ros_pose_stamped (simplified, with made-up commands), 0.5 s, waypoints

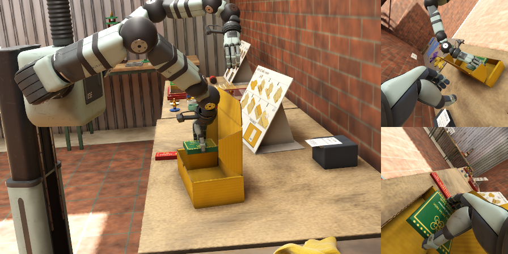R 437 59 112, -2 5 -100, -33 94 6, 81, tips 13 -14 102, 18 90 103, 4 89 105, -10 89 102. L 528 245 334, 2 -9 -100, -13 99 -9, 26, tips 13 -20 104, 18 -59 106, 3 -59 105, -11 -60 102. Base. Camera 679 -1339 537, -18 95 -25, 98 17 -7
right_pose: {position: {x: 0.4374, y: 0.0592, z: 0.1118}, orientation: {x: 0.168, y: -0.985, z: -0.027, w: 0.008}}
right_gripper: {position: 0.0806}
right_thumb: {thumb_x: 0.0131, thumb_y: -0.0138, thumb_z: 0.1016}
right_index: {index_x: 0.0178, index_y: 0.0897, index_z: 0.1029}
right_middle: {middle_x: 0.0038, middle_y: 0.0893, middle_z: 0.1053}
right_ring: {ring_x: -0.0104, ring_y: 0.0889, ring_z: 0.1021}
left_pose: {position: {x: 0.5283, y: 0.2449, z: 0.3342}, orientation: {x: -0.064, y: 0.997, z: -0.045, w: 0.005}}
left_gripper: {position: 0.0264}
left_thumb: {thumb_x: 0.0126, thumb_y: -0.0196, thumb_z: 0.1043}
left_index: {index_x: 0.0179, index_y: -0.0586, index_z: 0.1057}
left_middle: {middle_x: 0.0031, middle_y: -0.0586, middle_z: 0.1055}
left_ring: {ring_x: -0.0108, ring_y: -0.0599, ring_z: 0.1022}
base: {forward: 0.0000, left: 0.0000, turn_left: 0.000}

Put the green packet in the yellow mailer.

right_pose: {position: {x: 0.4389, y: 0.0602, z: 0.0444}, orientation: {x: 0.169, y: -0.985, z: -0.026, w: 0.008}}
right_gripper: {position: 0.0757}
right_thumb: {thumb_x: 0.0114, thumb_y: -0.0063, thumb_z: 0.1034}
right_index: {index_x: 0.0176, index_y: 0.0826, index_z: 0.1048}
right_middle: {middle_x: 0.0043, middle_y: 0.0836, middle_z: 0.1059}
right_ring: {ring_x: -0.0102, ring_y: 0.0839, ring_z: 0.1032}
left_pose: {position: {x: 0.5285, y: 0.2451, z: 0.3340}, orientation: {x: -0.064, y: 0.997, z: -0.045, w: 0.006}}
left_gripper: {position: 0.0270}
left_thumb: {thumb_x: 0.0121, thumb_y: -0.0196, thumb_z: 0.1047}
left_middle: {middle_x: 0.0032, middle_y: -0.0591, middle_z: 0.1051}
left_ring: {ring_x: -0.0111, ring_y: -0.0605, ring_z: 0.1022}
base: {forward: -0.0001, left: 0.0000, turn_left: 0.000}
